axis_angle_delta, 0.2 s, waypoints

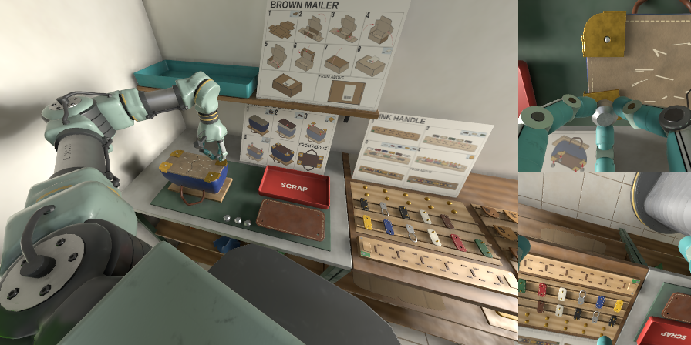R 330 -348 1117, 0 0 -100, 0 100 0, 142, tips 0 -82 147, 71 41 147, -71 41 147. L 443 426 984, 0 0 -100, -71 71 0, 19, tips 0 17 146, 15 -9 146, -16 -9 146. Base. Camera 94 41 1412, 59 35 -72, 50 -86 0

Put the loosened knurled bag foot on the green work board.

right position: 0.0 0.0 0.0
left position: -2.9 -1.5 0.6; rotation: 0.00 0.00 -1.00 38.5; gripper: 0.4; thumb: 0.0 -1.1 -0.5; index: -1.2 0.8 -0.7; middle: 1.1 0.7 -0.6
base: 0.0 0.0 0.0
